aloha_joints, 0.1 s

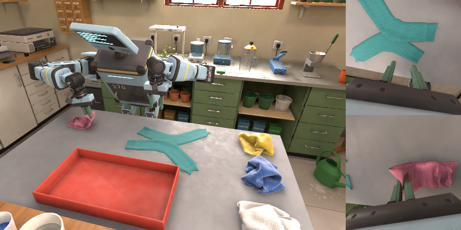R joints 134 32 -92 110 100 -79 72, 471 -64 872, 1 20 -98, 11 -97 -20, 7. L joints 149 62 -90 112 -71 105 -128, 452 319 979, 0 0 -100, 0 -100 0, 41. Torso joints 289. Base. Camera 1354 598 1476, -85 -18 -50, -22 97 2
[2.593, 1.084, -1.576, 1.948, -1.244, 1.840, -2.231, 0.37, 2.330, 0.553, -1.597, 1.926, 1.747, -1.377, 1.262, 0.07, 0.289, 0.000, 0.000, 0.000]

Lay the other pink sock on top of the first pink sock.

[2.592, 1.083, -1.576, 1.948, -1.245, 1.841, -2.230, 0.37, 2.282, 0.677, -1.546, 1.984, 1.767, -1.290, 1.241, 0.04, 0.289, 0.000, 0.000, 0.000]
